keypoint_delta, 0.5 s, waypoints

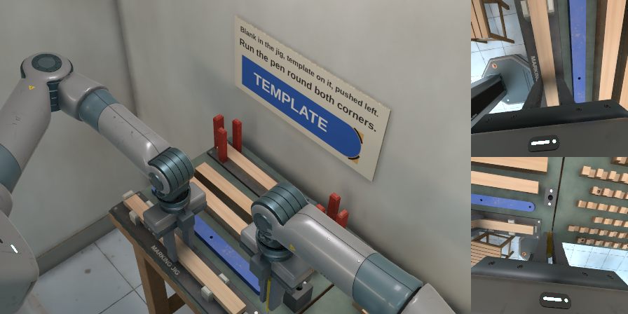R 59 924 528, -2 100 -1, 66 1 -76, 12. L -128 1027 710, 0 100 0, 75 0 66, 33. Base. Camera 1861, 0 72 70, 100 1 0

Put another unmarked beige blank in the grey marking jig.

R500500499508500492492500510 L498509501476500479525500522 B500500500
